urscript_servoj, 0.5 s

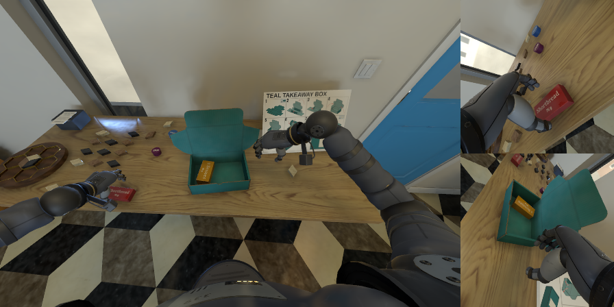R joints 33 47 -26 120 68 -81 -21, 480 -190 167, 15 -8 -99, 44 90 0, 50, tips 15 14 124, 21 79 125, 4 79 125, -13 80 122, -27 82 109. L joints 12 84 -41 118 23 -40 44, 468 417 59, 17 28 -95, -96 26 -10, 79, tips 15 0 124, 24 -93 126, 6 -94 126, -10 -41 66, -22 -39 60. Torso joints 786. Base. Head -6 49. Camera 127 -8 614, 65 -7 -76, -11 -99 0
servoj([0.5742, 0.8214, -0.4535, 2.0956, 1.1845, -1.4073, -0.3744]) # right
rq_move(123) # right
set_thumb([0.015, 0.014, 0.124]) # right
set_index([0.021, 0.079, 0.125]) # right
set_middle([0.004, 0.079, 0.125]) # right
set_ring([-0.013, 0.080, 0.122]) # right
set_little([-0.027, 0.082, 0.109]) # right
servoj([0.2022, 1.4640, -0.7136, 2.0637, 0.4014, -0.6926, 0.7736]) # left
rq_move(45) # left
set_thumb([0.015, 0.000, 0.124]) # left
set_index([0.024, -0.093, 0.126]) # left
set_middle([0.006, -0.094, 0.126]) # left
set_ring([-0.010, -0.041, 0.066]) # left
set_little([-0.022, -0.039, 0.060]) # left
set_torso([0.786])
set_base([0.000, 0.000, 0.0000])
set_head([-0.1078, 0.8565])

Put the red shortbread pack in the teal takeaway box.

servoj([0.5750, 0.8207, -0.4543, 2.0949, 1.1839, -1.4078, -0.3744]) # right
set_thumb([0.015, 0.015, 0.124]) # right
set_middle([0.004, 0.079, 0.126]) # right
set_ring([-0.013, 0.080, 0.121]) # right
set_little([-0.028, 0.081, 0.110]) # right
servoj([0.1945, 1.4456, -0.7185, 2.0505, 0.3756, -0.6923, 0.7813]) # left
rq_move(59) # left
set_thumb([0.015, -0.004, 0.124]) # left
set_index([0.024, -0.090, 0.126]) # left
set_middle([0.006, -0.090, 0.126]) # left
set_ring([-0.010, -0.041, 0.065]) # left
set_little([-0.021, -0.039, 0.059]) # left
set_base([0.000, 0.000, -0.0002])
